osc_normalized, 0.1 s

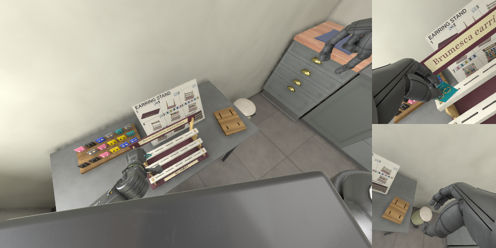R 359 -401 1370, 0 0 -100, 100 0 0, 36, tips 13 15 104, 20 63 105, 5 63 105, -9 34 56, -18 32 50. L 325 144 992, 23 -7 -97, -92 -35 -20, 0, tips 13 -34 105, 20 -46 105, 6 -44 106, -9 -35 48, -18 -35 43. Base. Camera 118 -11 1576, 51 -7 -86, -14 -99 0

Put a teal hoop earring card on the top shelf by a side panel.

[0.000, -0.002, 0.000, 0.000, 0.000, 0.000, 0.11, 0.000, 0.000, 0.000, 0.000, 0.000, 0.000, 0.000, 0.000, 0.000, 0.000, 0.000, 0.000, 0.000, 0.000, 0.000, 0.028, 0.000, -0.019, 0.006, 0.000, 0.010, 1.00, 0.000, 0.000, 0.000, 0.000, 0.000, 0.000, 0.000, 0.000, 0.000, 0.000, 0.000, 0.000, 0.000, 0.000, 0.000, 0.000, 0.000, 0.000]
